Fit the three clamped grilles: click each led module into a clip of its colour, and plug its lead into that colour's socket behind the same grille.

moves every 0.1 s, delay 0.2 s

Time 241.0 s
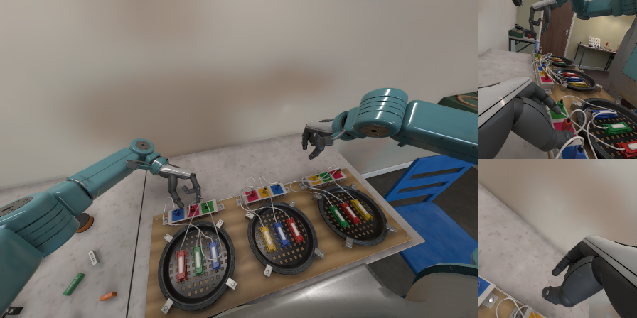C547 R555583340499600500480500598013t515527625i515566625m506543574e624540281 L459607313529562427406502465025t515481624i515424625m507457573e409561275 E484548

L467471492514492508500
L461479486515492507500
L458483484515492507500e455481456
L457486483514492508500e462481455
L458487483514492508500e468483454
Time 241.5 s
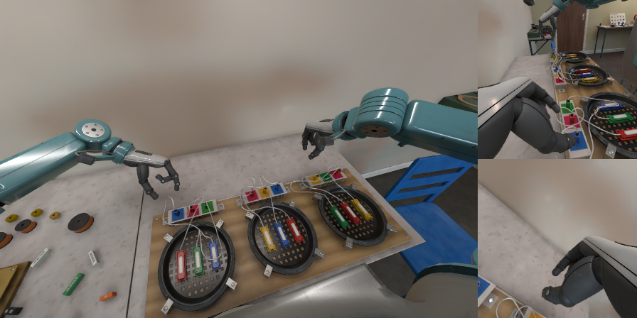C547 R555583340499600500480500598013t515527625i515566625m506543574e625540281 L442594310527583451413500451028t515483624i515423625m507457574e383549258 E484548

L458489483513492508500e473485453
L457489483513492509500e478485453
L457489483513493510500
L458489483513493510500
L459489484512492510500
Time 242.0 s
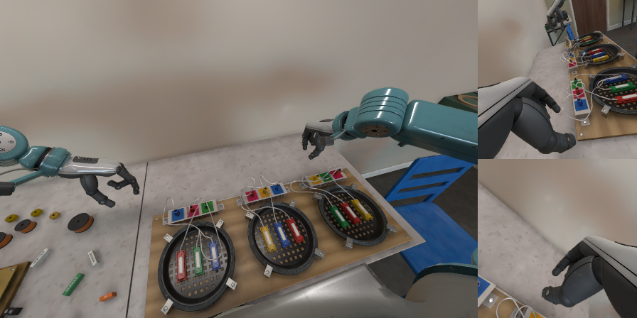C547 R555582340499600500480500598013t515527625i515566625m506543574e625540282 L416587301516597480422500438028t515483624i515423625m507457574e369541232 E484548

L460489485511492511500
L465491486510493510500
L472493489508495508500
L482496493504497505500
hold
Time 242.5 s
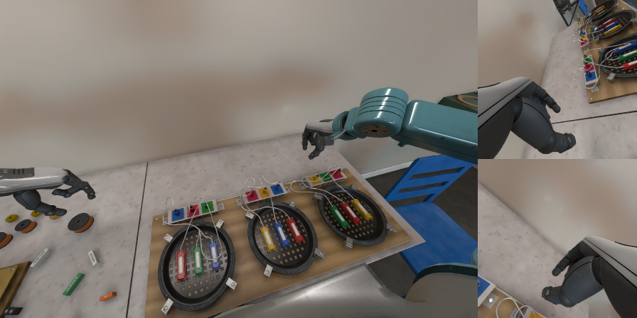C547 R555582340499600500480500598013t515527625i515566625m506543574e625540282 L397582295500600500430500428028t515483624i515423625m507457574e367535211 E484548

hold
L501500501500500500500
L500500500
hold
hold
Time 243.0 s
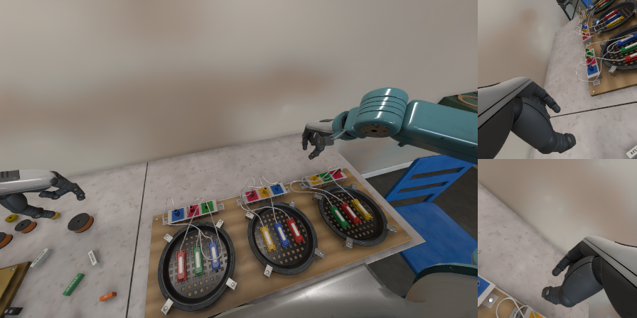C547 R555583340499600500480500598013t515527625i515566625m506543574e625540282 L396582295500600500431500428028t515483624i515423625m507457574e367535209 E484548

hold
hold
hold
hold
hold
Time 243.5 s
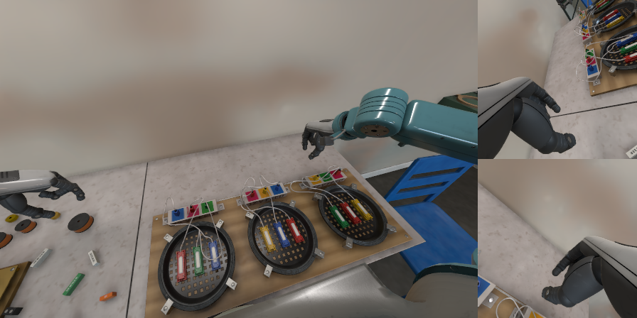C547 R555583340499600500480500598013t515527625i515566625m506543574e625540282 L396582295500600500431500428028t515483624i515423625m507457574e367535209 E484548

done
